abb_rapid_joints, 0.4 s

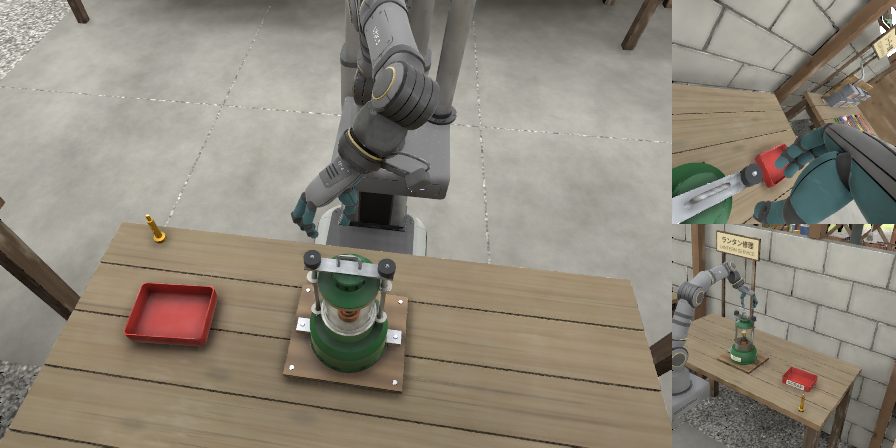R joints 14 17 28 73 -44 82 76, 529 -35 353, 0 0 -100, 47 -88 0, 36, tips 13 15 104, 18 63 106, 3 64 105. Torso joints 476. Base. Camera 907 44 868, -59 -11 -80, -15 99 -2
MoveAbsJ [14.5,16.9,28.2,73.4,-43.5,82.1,76.4], vmax, fine, tool0;
g_MoveTo 36.4;
Set_thumb [12.8,14.6,104.4];
Set_index [17.8,63.5,105.5];
Set_middle [3.4,63.6,105.1];
Set_torso [475.7];
Set_base [0.0,0.0,0.0];

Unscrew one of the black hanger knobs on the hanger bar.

MoveAbsJ [10.2,29.1,27.8,59.5,-50.4,96.4,91.1], vmax, fine, tool0;
g_MoveTo 36.0;
Set_thumb [12.7,14.4,104.5];
Set_index [18.6,62.8,105.3];
Set_middle [3.4,64.1,105.0];
Set_base [-0.1,0.0,0.0];
